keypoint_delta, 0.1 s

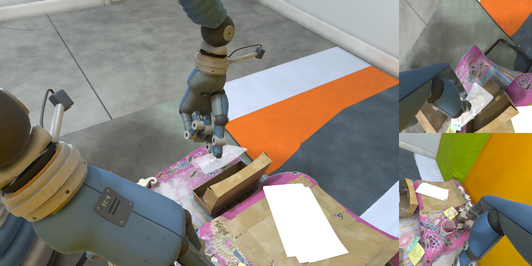R -55 491 215, 0 100 0, 97 0 -22, 154, tips 26 -17 196, 37 167 198, 7 168 200, -22 168 194. L 73 615 583, 18 62 -77, 42 -75 -51, 0, tips 27 -62 197, 30 -87 199, 11 -71 103, -19 -68 92. Camera 741, 4 69 73, 100 -5 0

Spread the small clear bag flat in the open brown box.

R500500500 L523502481496497498497498499t500498500i500501500m500500499r500500500
